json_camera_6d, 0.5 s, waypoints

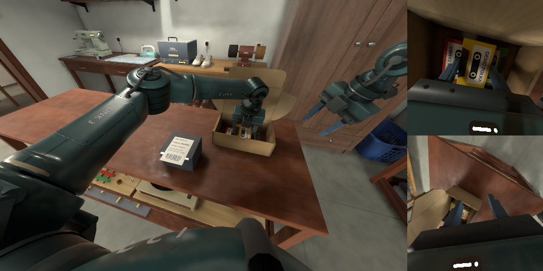R 358 -35 433, -14 54 83, 34 82 -47, 57. L 172 -20 586, 7 57 82, 95 20 -22, 67. Base. Head 17 41. Camera 415, 0 -75 -66
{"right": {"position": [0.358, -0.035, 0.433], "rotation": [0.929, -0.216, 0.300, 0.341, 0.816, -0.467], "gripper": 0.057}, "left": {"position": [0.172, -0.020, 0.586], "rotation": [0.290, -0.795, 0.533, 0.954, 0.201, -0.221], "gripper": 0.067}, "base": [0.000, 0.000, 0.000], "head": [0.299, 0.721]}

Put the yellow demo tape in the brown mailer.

{"right": {"position": [0.347, -0.069, 0.437], "rotation": [0.750, 0.659, 0.051, -0.540, 0.655, -0.529], "gripper": 0.057}, "left": {"position": [0.172, -0.012, 0.593], "rotation": [0.291, -0.798, 0.527, 0.954, 0.202, -0.221], "gripper": 0.080}, "base": [0.000, 0.000, 0.000], "head": [0.299, 0.720]}
